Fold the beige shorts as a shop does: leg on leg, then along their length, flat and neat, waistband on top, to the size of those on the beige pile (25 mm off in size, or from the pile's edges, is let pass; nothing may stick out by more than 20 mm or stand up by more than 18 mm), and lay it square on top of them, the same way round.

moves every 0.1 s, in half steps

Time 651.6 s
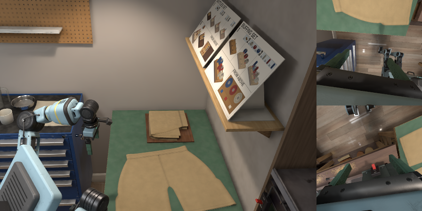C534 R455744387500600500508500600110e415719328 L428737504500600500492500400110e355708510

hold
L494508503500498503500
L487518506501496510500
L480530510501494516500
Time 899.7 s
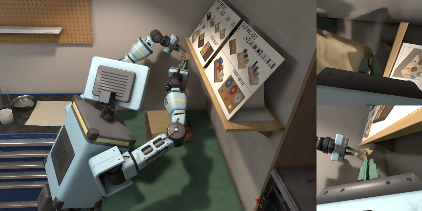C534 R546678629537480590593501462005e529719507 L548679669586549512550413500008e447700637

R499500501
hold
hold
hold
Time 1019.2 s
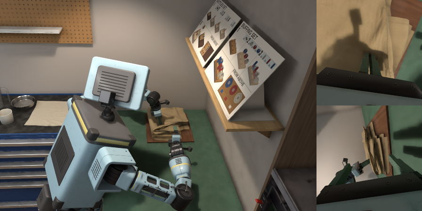C534 R537785587500524597502597476110e537771456 L514797632525597504516500401006e430741657

L502500487
L504500486
L502500487
L500500492
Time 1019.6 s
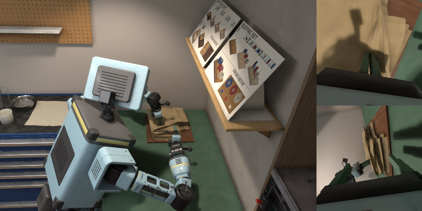C534 R537785587500524597502597476110e537771456 L515797629524597504516500401006e431741657

hold
hold
hold
L500488500
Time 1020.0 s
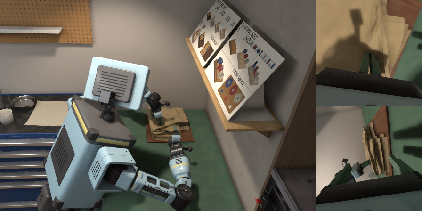C534 R537785587500524597502597476110e537771456 L515797629524597504516500401006e431741657

L499476501
L497468503500500497500e490480504
L496466504
L494466508500500494500
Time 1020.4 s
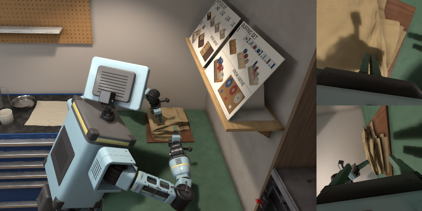C534 R537785587499524597502597476110e537771456 L514790630526596504516500401006e430738657

L491470514502500493500
L486476526503500489500
L483478537506500486500
L481480550506500483500
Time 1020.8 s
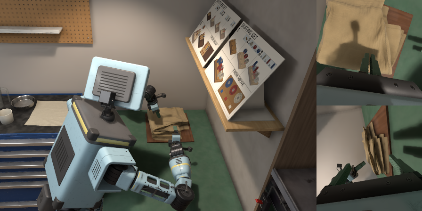C534 R537785587499524597502597476110e537771456 L511785636535593508516502401006e422737659

L479484557507498480500
L477490558508498479500
L477496556509498481500
L480498553508498482500
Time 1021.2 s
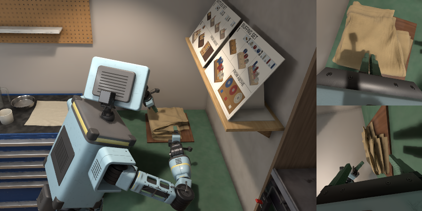C534 R537785587499524597502597476110e537771456 L506783649548587514518506402006e408739662

L483500550505498482500
L484502547505498482500
L484504545506498483500
L487504539505498485500
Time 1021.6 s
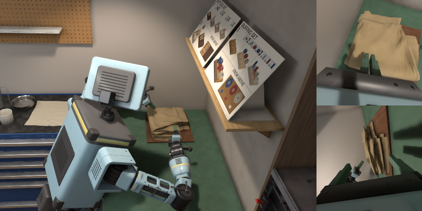C534 R537785587499524597502597476110e537771456 L502783659559579519521507402006e396741661

L490504533504498486500
L490504528503498489500
L490506522502498493500
L495504513502500496500
